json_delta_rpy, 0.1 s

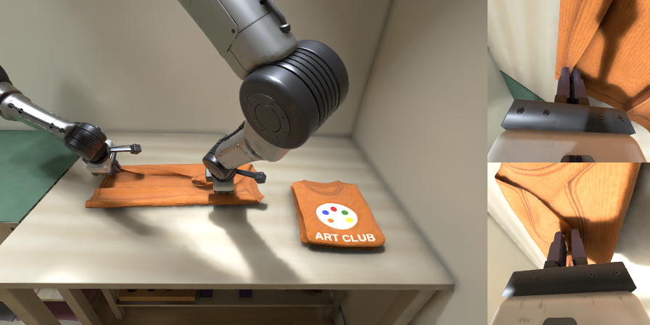R 250 -284 813, 42 26 -87, -74 -45 -50, 13. L 141 68 806, 42 26 -87, -74 -46 -49, 4. Base. Camera -249 -606 1308, 73 38 -57, 48 -88 3

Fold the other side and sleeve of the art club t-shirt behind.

{"right": {"grip": 0.19}, "left": {"grip": 0.10}}
